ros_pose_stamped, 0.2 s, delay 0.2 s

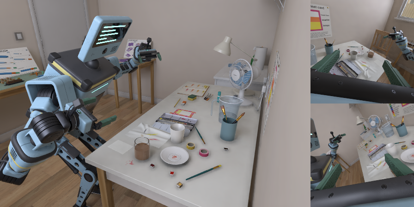R 418 -344 262, 31 95 -9, 86 -32 -39, 110. L 418 236 341, 48 -86 -19, -88 -48 -6, 110. Base. Camera 809 -936 573, -27 88 -39, 96 29 -1
right_pose: {position: {x: 0.4177, y: -0.3444, z: 0.2616}, orientation: {x: -0.672, y: -0.305, z: -0.458, w: 0.496}}
right_gripper: {position: 0.1100}
left_pose: {position: {x: 0.4181, y: 0.2364, z: 0.3414}, orientation: {x: 0.653, y: -0.410, z: 0.559, w: 0.304}}
left_gripper: {position: 0.1100}
base: {forward: 0.0000, left: 0.0000, turn_left: 0.000}

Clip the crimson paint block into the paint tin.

right_pose: {position: {x: 0.4448, y: -0.3254, z: 0.2513}, orientation: {x: -0.674, y: -0.341, z: -0.442, w: 0.484}}
left_pose: {position: {x: 0.4181, y: 0.2365, z: 0.3417}, orientation: {x: 0.653, y: -0.410, z: 0.559, w: 0.304}}
